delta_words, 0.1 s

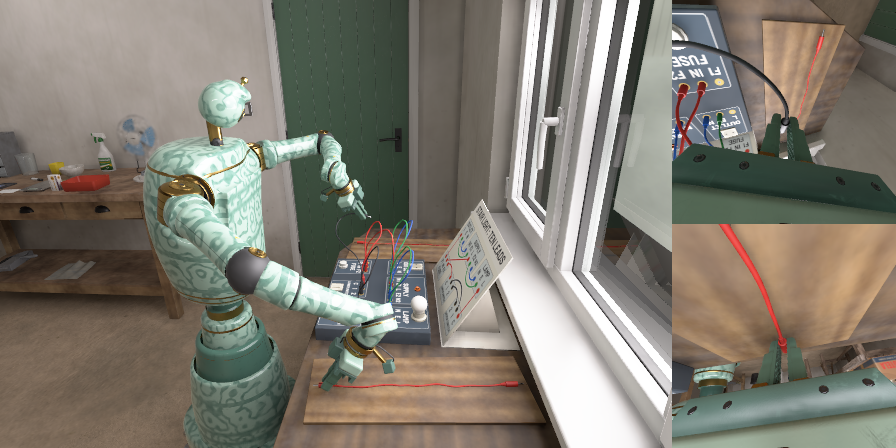R -66 692 745, -57 82 5, -7 1 -100, 10. L 61 521 1376, 45 86 26, 30 -41 86, 11. Base. Camera 717, -2 37 93, 100 7 0

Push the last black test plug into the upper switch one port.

R right 0 close 10 L left 19 up 20 near 34 tipaway 9 cw 22 tipleft 4 close 11 B500500500
